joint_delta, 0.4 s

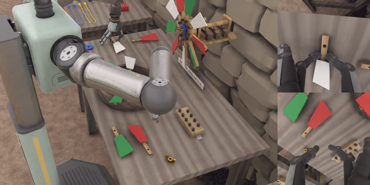R joints 116 74 -122 137 -77 -1 108, 366 -320 143, 5 5 -100, 73 68 7, 24, tips 0 -22 145, 23 102 129, 0 20 147, -23 101 131. L joints 88 42 -126 44 -64 25 -92, 595 527 18, -5 1 -100, 98 -17 -5, 9, tips 0 14 144, 23 -95 136, 0 -13 145, -23 -98 133. Torso joints 746. Base. Camera -196 -1090 1049, 40 66 -63, 86 -51 1

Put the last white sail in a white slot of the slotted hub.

R500501500501500500500501t500500500i500500500m500500499r500502498 L545521502541463487498491t500472484i500504503m500542470r500510507
